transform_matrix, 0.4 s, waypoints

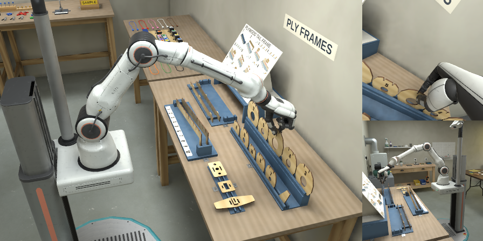R 801 -102 179, 9 -1 -100, 99 -8 9, 0, tips 22 54 176, 23 75 178, 9 62 104, -14 57 93, -30 55 84. Base. Camera 101 -1164 1051, 21 80 -56, 97 -26 0
matrix: 0.081 0.992 0.094 0.801 0.997 -0.081 -0.006 -0.102 0.002 0.094 -0.996 0.179; gripper: 0.000; thumb: 0.022 0.054 0.176; index: 0.023 0.075 0.178; middle: 0.009 0.062 0.104; ring: -0.014 0.057 0.093; little: -0.030 0.055 0.084
base: 0.000 0.000 0.000

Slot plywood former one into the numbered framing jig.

matrix: 0.081 0.992 0.094 0.801 0.997 -0.081 -0.006 -0.102 0.002 0.095 -0.996 0.193; thumb: 0.023 0.068 0.171; index: 0.025 0.061 0.173; middle: 0.009 0.062 0.097; ring: -0.014 0.057 0.086; little: -0.029 0.057 0.077
